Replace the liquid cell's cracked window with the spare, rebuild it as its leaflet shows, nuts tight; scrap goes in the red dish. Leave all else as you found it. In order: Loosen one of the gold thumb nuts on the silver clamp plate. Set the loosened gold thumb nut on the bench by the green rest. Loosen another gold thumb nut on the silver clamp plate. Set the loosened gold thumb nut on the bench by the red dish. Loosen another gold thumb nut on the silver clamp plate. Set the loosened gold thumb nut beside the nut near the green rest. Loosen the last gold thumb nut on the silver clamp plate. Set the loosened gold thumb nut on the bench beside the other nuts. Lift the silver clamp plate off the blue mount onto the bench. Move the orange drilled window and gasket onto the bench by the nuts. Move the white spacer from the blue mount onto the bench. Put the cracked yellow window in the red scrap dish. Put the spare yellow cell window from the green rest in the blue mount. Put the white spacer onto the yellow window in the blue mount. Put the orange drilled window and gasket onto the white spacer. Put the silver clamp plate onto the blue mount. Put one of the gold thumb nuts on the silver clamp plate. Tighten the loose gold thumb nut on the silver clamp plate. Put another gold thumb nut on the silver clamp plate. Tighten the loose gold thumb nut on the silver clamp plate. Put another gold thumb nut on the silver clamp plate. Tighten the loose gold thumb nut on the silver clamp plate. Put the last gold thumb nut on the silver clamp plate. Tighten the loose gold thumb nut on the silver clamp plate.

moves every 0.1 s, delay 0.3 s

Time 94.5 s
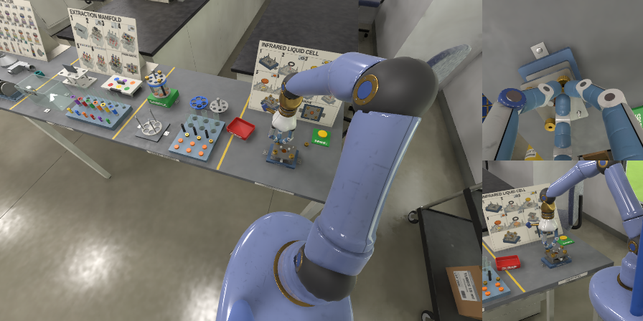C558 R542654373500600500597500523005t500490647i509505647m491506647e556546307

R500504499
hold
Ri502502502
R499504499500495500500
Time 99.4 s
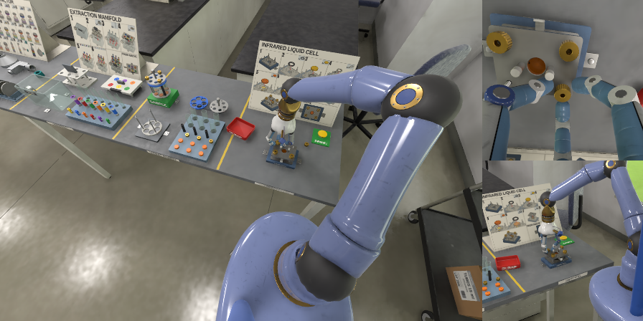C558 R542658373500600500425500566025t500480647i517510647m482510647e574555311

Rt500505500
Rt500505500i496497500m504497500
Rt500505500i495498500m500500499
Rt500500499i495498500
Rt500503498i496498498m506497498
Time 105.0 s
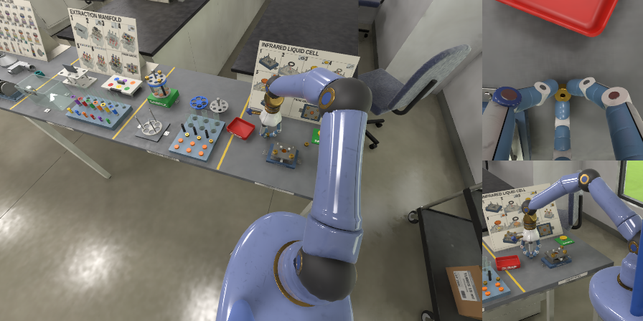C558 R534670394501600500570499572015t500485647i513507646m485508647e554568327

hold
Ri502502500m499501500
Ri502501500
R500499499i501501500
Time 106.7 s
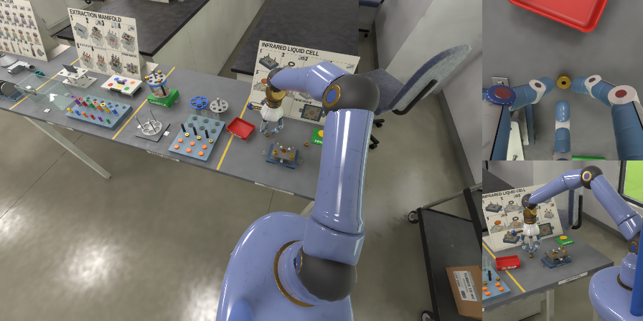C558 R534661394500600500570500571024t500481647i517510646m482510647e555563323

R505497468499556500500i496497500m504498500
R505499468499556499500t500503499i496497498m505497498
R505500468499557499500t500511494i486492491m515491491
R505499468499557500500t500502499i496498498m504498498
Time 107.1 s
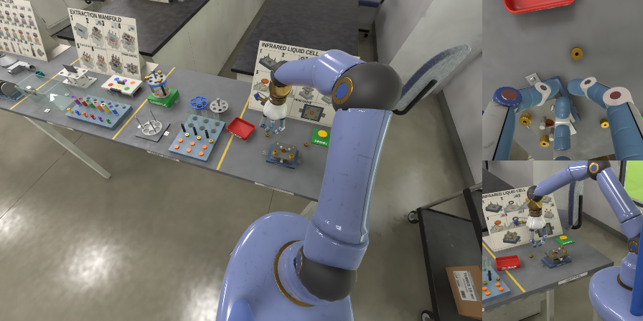C558 R535652384500600501598500519012t500487646i513507647m487507647e552552314

R504500469499554500500t500507497i491495495m509495495
R504505474499545499500t500501500i498499500m502499500e494491486
R503509481498533499500t500499500i499500500m501500500
R502506491499518500500t500498501i502502501m498501501
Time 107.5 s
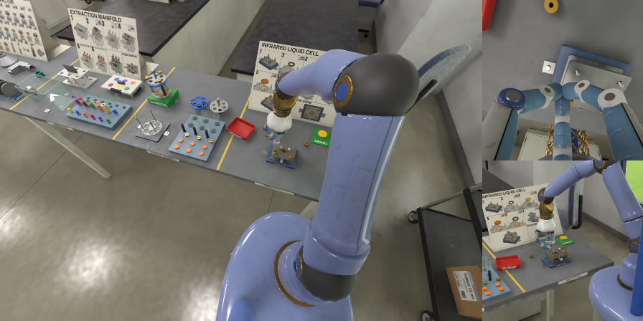C558 R537652370500600501578501437000t500492644i507503644m494503644e546543304

Rt500498502i502502502m497502502
Rt500499501
Rm499501501
R500501500
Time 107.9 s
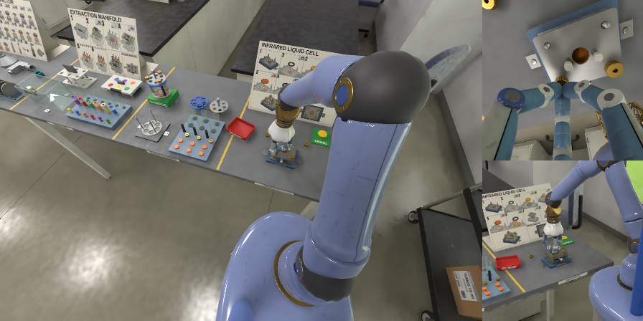C558 R538655361500600500537500407002t500490645i508504645m493504645e544540299

R500505500
R500509500500496500500
R500507500500475500500
R500503499500454500500
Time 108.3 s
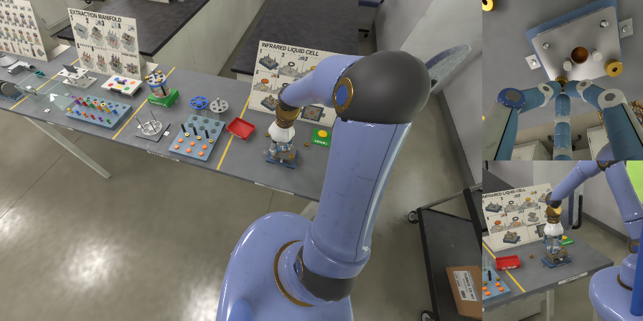C558 R538655361500600500537500407006t500490646i509506647m491505647e544540300

R500503499500444501500i500499500
R499503499500442501500t500499501
R499503499500441501500
R499503499500441501500e516504503
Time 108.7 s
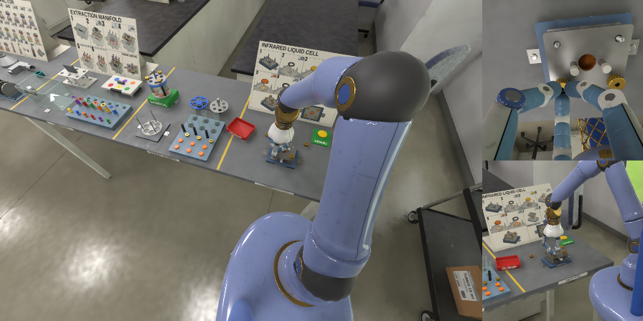C558 R538656362500600500567500426005t500490646i509506647m491505646e546541301

R499503499500441500500i500498500
R499503499500441500500
R499503499499442501500i500497500
R500503499499442501500m499501501e520506504
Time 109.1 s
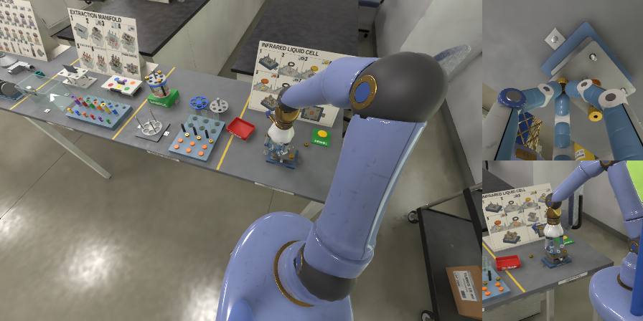C558 R538656362500600500600500505005t500490646i509507647m491505646e552541301

R500503498500441501500
R499503498500441501500t500498502i500496500
R499503498499442501500t500498501i500495499
R500503499499442501500t500498501
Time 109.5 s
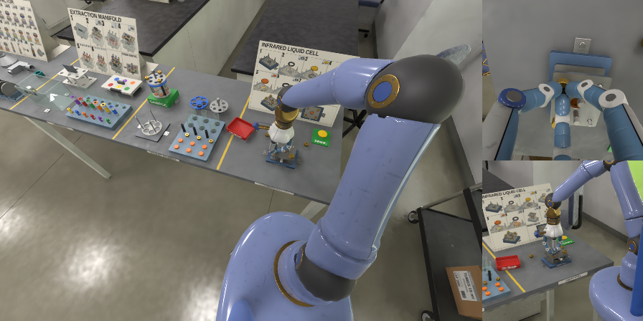C558 R538656362501600500559500581005t500490646i509507647m491505646e559543302

R500503499500442501500t500499500e522511505
R500503499500442501500
R500503498500441501500i500497500
R499503499500441501500t500501499m501500500
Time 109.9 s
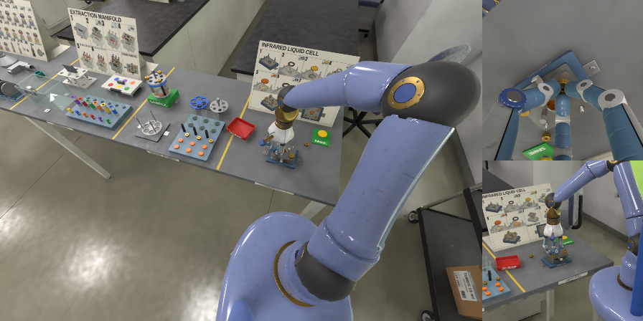C558 R538656362500600500475500597007t500489647i509506647m490506647e566545303

R500503499500442500500
R500503499500442500500i499499499m502501500e522517506
R500502499500441500500i499500499
R501502499500441501500t500501500i499501500m503502500
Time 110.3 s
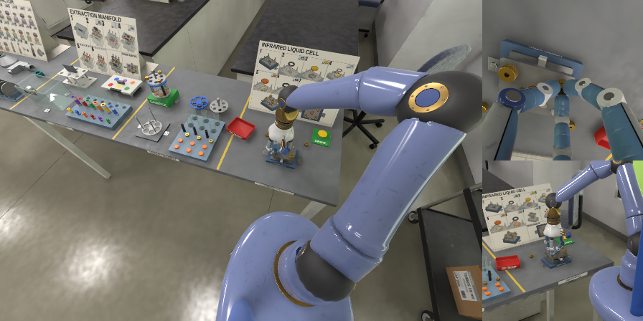C558 R538656362500600500409500541007t500488647i510503647m489505647e575550304

R500502499500442501500m503502500
R500502499500442500500i499501500m503503500e519520506
R500502499500442500500i499502500m503503500
R500501499500445500500m503503500
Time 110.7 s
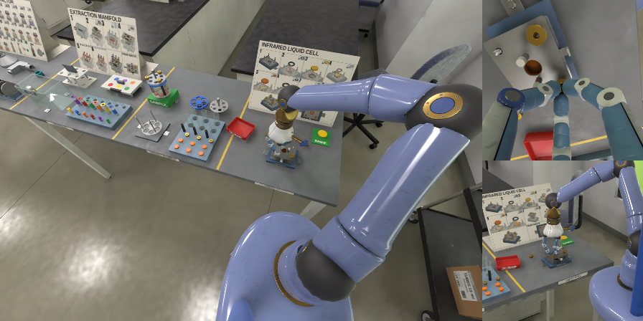C558 R538656362500600500410500456006t500489647i510503646m489504647e584556306

R500497499500466500500i499502500m503503500
R500494499500492500500i500501500
R500495500500522500500m500499500
R500498500500546500500m499498500e489486496
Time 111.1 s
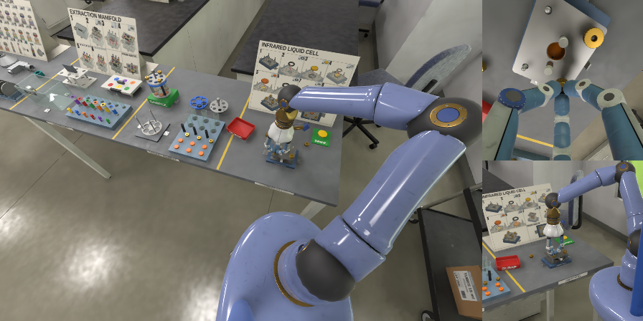C558 R538656362500600500475500403005t500489647i509505647m491505647e591564308

R500499500499556500500m498498500
R500499500499558499500
R500499500499558499500
R500500500500558499500e483485496
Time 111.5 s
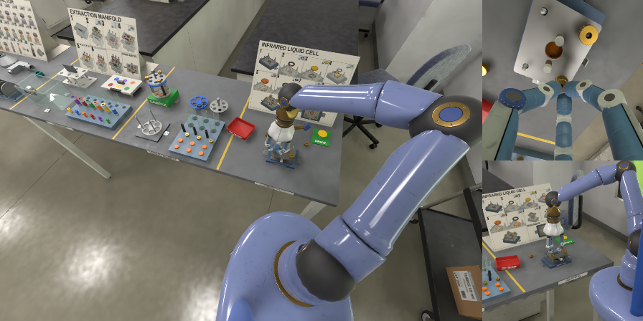C558 R538655361500600500451500413005t500490647i509506647m492506647e589561306

R500500500500557499500
R500500500499557500500
R500500500499557500500
R500500500499558499500
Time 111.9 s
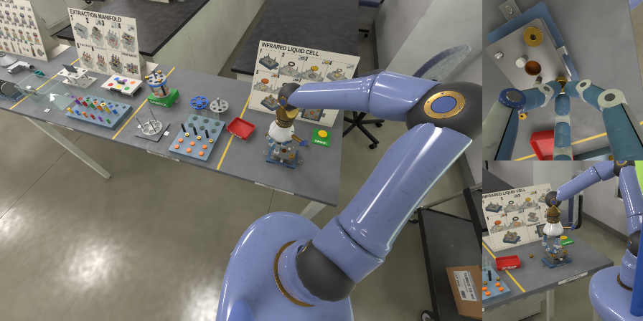C558 R538654361500600500401500484005t500490647i509506647m491505647e581553304

R500499500500558499500e482490497
R500499500500557499500
R501500500499558500500
R500500500499558500500
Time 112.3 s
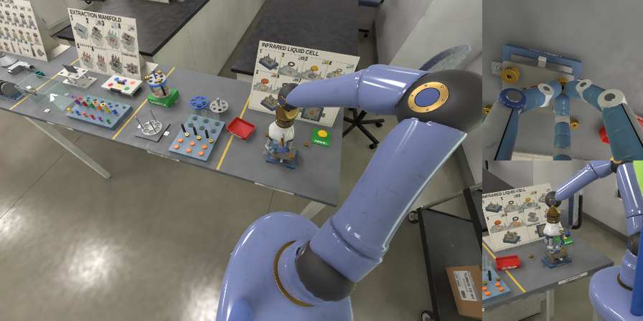C558 R538655361500600499425501566005t500490647i509506647m491505647e571547303

R500500500500557499500
R500500500500557499500e485495497
R500500500500558499500
R501500500499558499500
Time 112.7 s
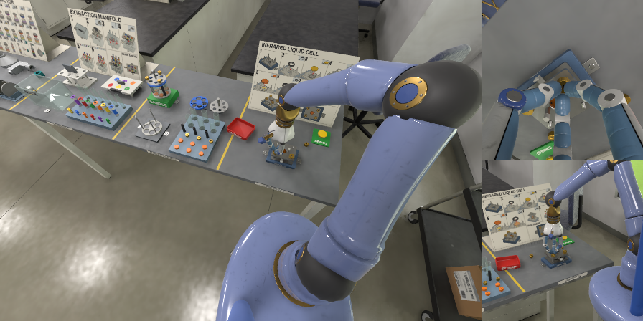C558 R538655361500600499504501600005t500490647i509506647m491505647e564544302

R500499500499557499500
R500500500500557499500
R500500500500557499500e489497498
R500500500500557499500
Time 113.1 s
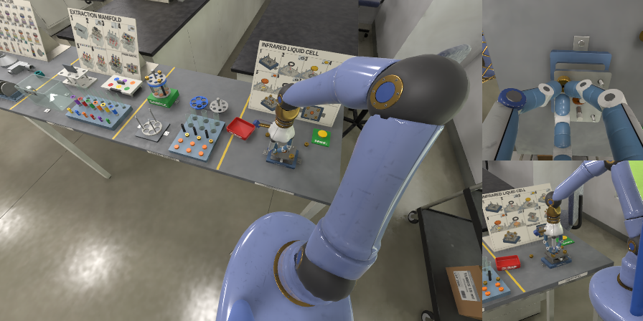C558 R538655361500600499580500560005t500490647i509506647m491505647e556542301

R501500500500558499500
R500500499500558499500
R500500499500558499500
R500500500500553500500
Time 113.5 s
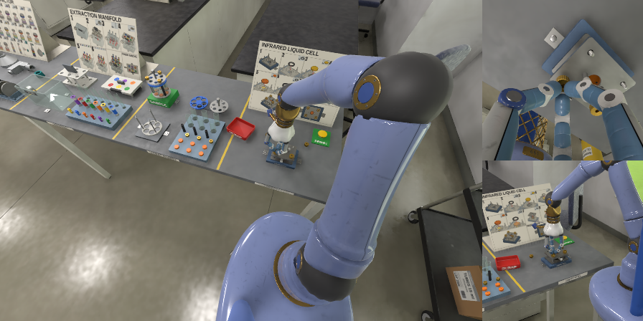C558 R538655362500600500597500477005t500490647i509506647m491505647e551541300

R500504500500533500500
R500508500
R500506500
Rt500499500
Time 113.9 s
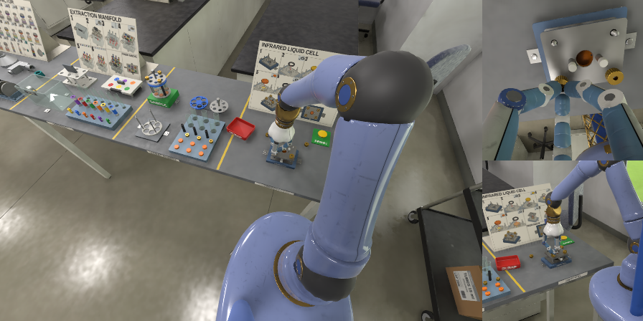C558 R538655361500600500545500411005t500490647i509506647m491505647e545540300

Ri500499500
hold
R500504500499496500500e504502502
R500504500500475500500t500499501e509502503
R500503500500453500500i501500500e512502503
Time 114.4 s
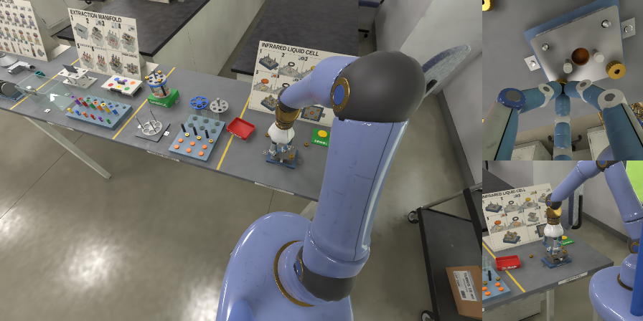C558 R538656362500600500536500407005t500490646i509506647m491505647e544540301

R499503500500443500500
R499503499500441501500
R500503499500440501500
R500503499500440501500i500499500
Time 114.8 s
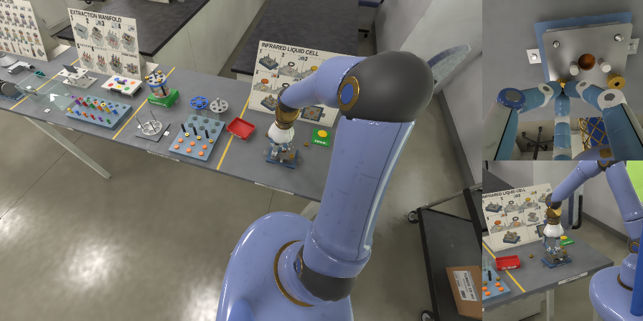C558 R538656362500600500567500425005t500490646i509505647m491505646e547541301

R499503499500441501500
R499503499500441501500t500498501i500498500e518505504
R499503499500441501500
R500503499500441501500t500498501
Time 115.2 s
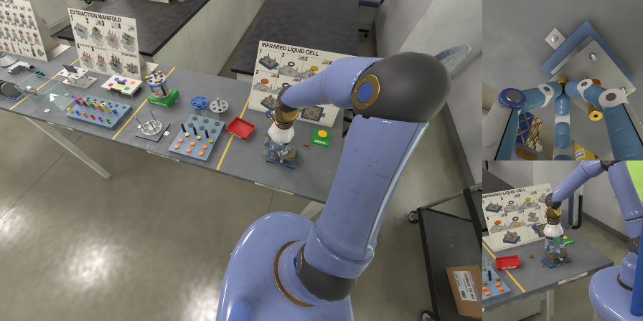C558 R538656362500600500600500505005t500490646i510506647m491505646e552541301

R499503499500441501500i500496500
R499503499500441501500t500498501m499501501e519508504
R499503499500441501500i500495500
R499503498500441501500i500495500
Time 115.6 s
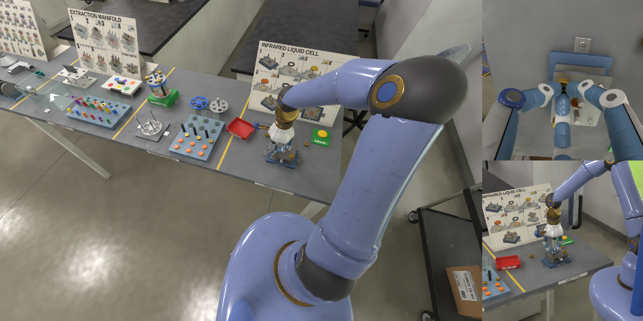C558 R539656362500600500560500580006t500490647i510507647m491505646e559543302

R499503498500441501500i500494499e521511505
R500503499500441500500t500501499
R500503499500441500500m502500500
R500503499499441501500
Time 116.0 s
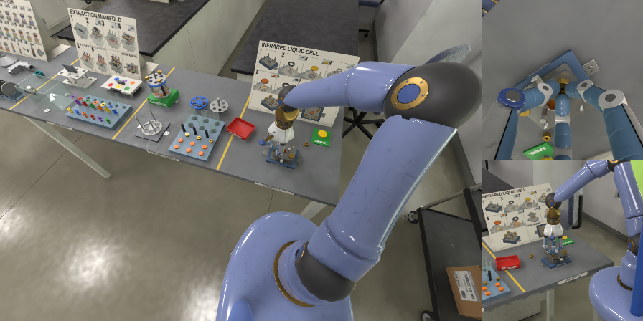C558 R538656362500600500476500597007t500488647i509507647m490505647e567545303

R500503499499440501500m502501500e524517506
R500503499500441501500i499499500m503502500
R500503499500441501500
R500502499500441500500i499500500m503503500e521518505
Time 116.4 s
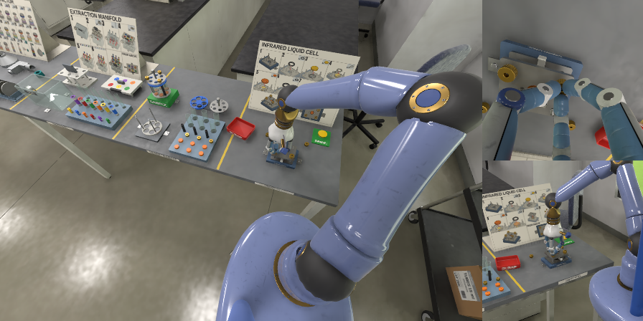C558 R538656362500600500409500542006t500489646i510503647m489504647e575550304

R501502499501441500500i499501499
R501502499501441501500i499502499m503504500
R500502499500441501500
R500501500500445500500i500502500m503503500e516520506
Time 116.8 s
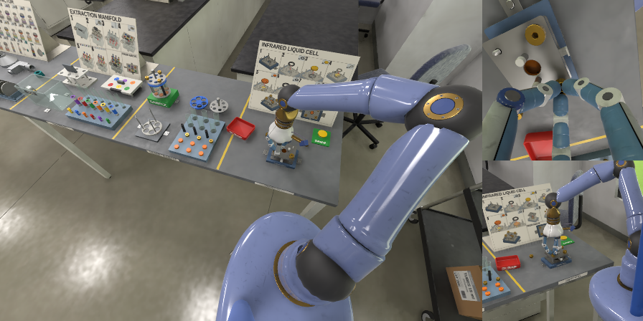C558 R538656362500600500410500457005t500489646i510502647m490504647e584557306

R500497500500465500500t500501501
R500493500500491500500m501500500
R500494500500522500500m499498500
R500498500500546500500m498498500
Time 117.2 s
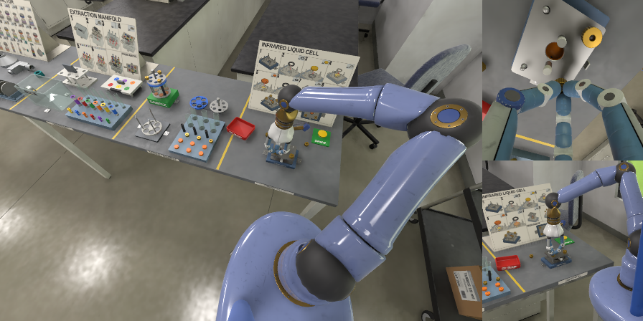C558 R538656361500600499474500403005t500489646i509504646m492507647e592565308

R500499500500556499500t500499500
R500499500499558499500e484483496
R500499501499557500500
R501500501500557500500
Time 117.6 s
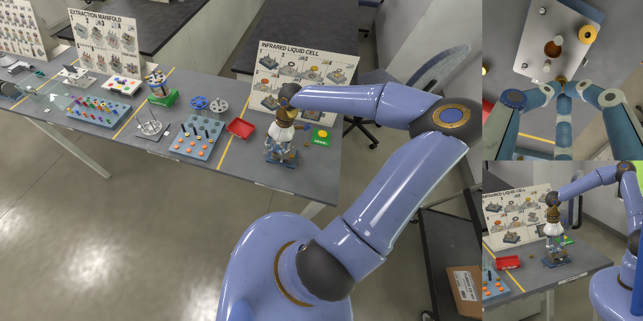C558 R538655361500600500451500413004t500490647i509505646m492506647e590561306

R500500500500558499500
R500500499499558499500e481487497
R500500500499557499500
R500500500499558500500
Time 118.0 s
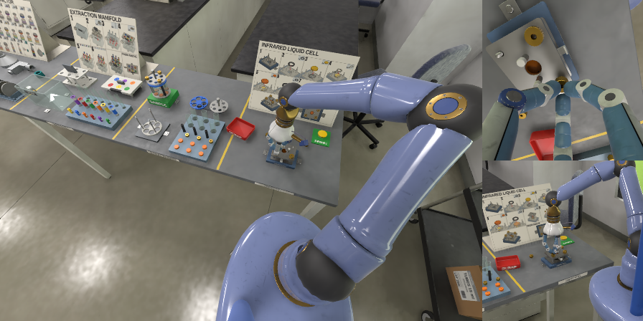C558 R538654361500600500401500483005t500489647i509505646m491506647e581554304

R500499500499558500500
R501500500499557499500e483491497
R500500500500557499500
R500500500500558499500
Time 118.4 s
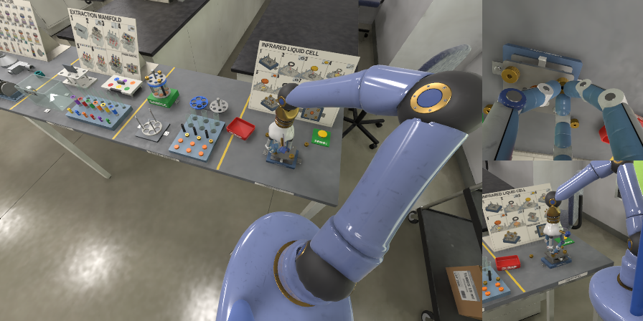C558 R538654361500600500425500566005t500489647i509505646m491506647e573548303

R500500500500557499500
R500500500499557500500e486496498
R500499500499557500500
R501500500500558499500
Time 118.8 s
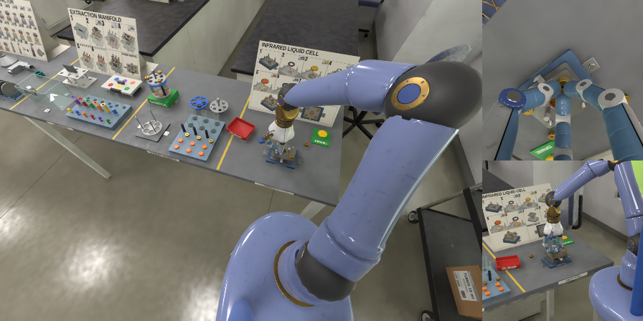C558 R538654361500600500504500600005t500489647i509505646m491506647e564544302

R500500500500557499500
R500500500499557499500e488497499
R500499500499558499500
R500500500500558499500
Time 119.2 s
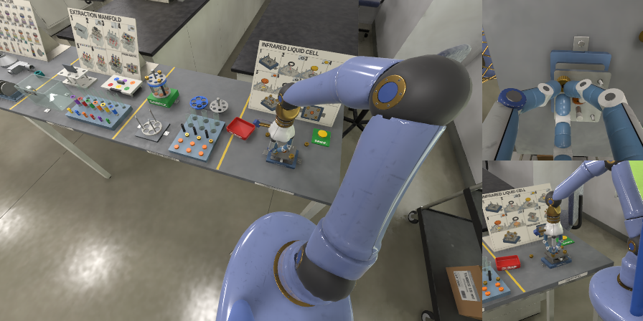C558 R538654361500600500580500560005t500489647i509505646m491506647e557542301

R500500500500557499500
R500500499500557499500
R500500500500558499500e490499499
R500500500500553499500
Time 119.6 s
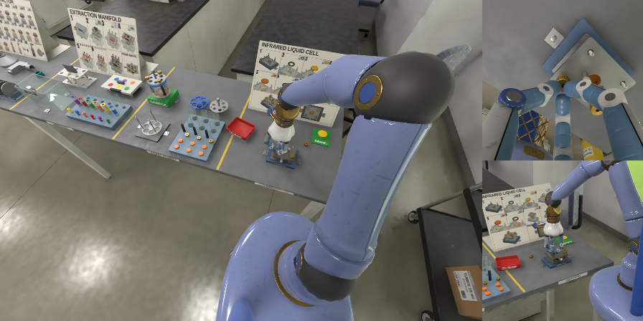C558 R538654361500600500597500476005t500489647i509505646m491506647e551541300

R501505500500532500500
R500508500500511500500
R500506500
hold
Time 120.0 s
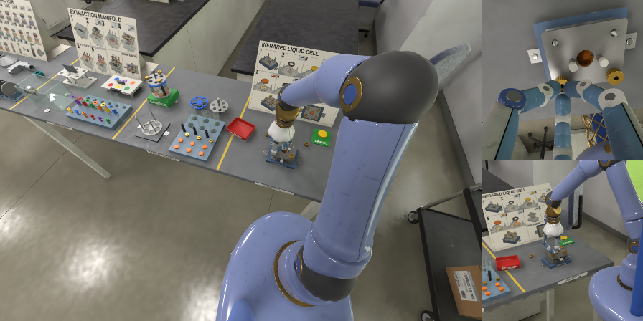C558 R538654361500600500546500411005t500489647i509505646m491506647e546540300

Ri500500501m499499500
hold
R500504499499496500500t500499500
R500504499499475500500
R500504499500453500500
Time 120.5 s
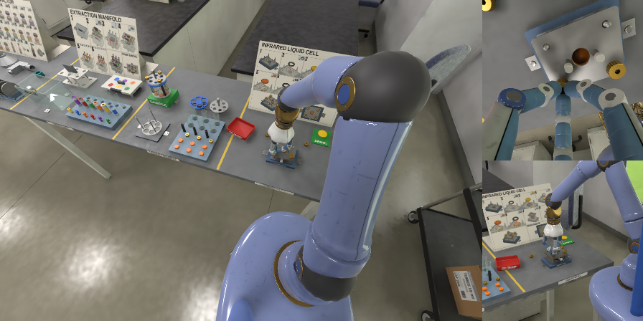C558 R538656362500600500536500407005t500490647i509505646m491506646e545540301

R500503499500443501500
R499503499500441501500
R499503499500441501500
R499503499500440501500
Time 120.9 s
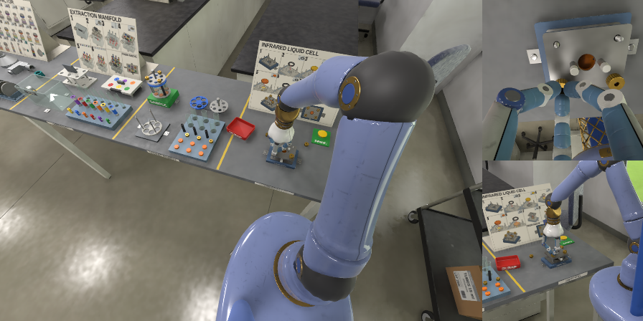C558 R538656362500600500567500425005t500489646i508505646m490505646e547541301

R499503499500440501500i502498501
R499503499500441501500
R499503499500441500500t500500501
R499503499500441500500i502497500e519506505
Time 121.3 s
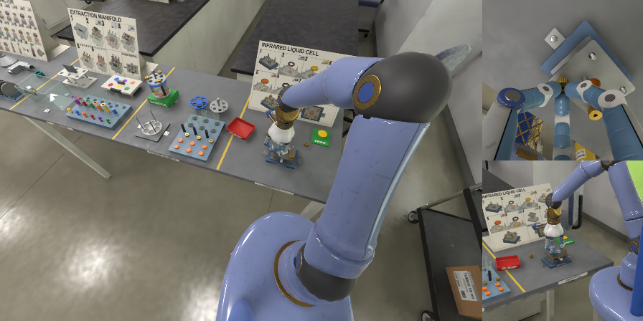C558 R538656362500600500600500505006t500489646i508507647m490505646e552541301

R499503499499441501500i503496500
R500503499499441501500
R499503499500441501500i503494500
R499503498500440501500
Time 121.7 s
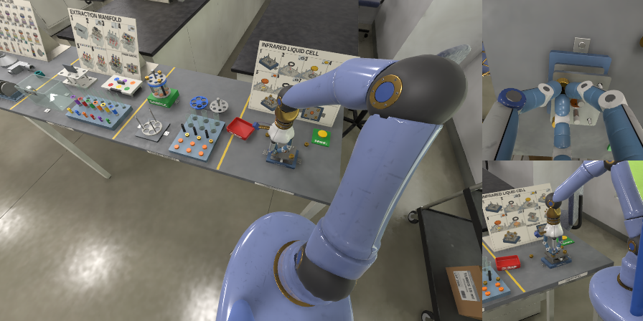C558 R539656362501600501560499580006t500490647i508508647m490505646e559543302

R500503499500441501500t500498500m502501500e521511504
R500503499500441500500i501497501
R500502499500441500500i501498501
R499502499500441501500i500499501e523514506
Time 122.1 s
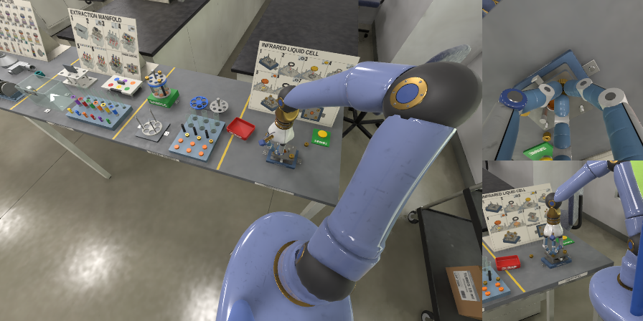C558 R538656362500600500475500597006t500491647i510504646m489505647e566545303

R500503499500441501500m503501500
R500503499500441500500t500501500
R500503499500441500500i500501500m504502500
R500502499500441501500i500502500e522520505
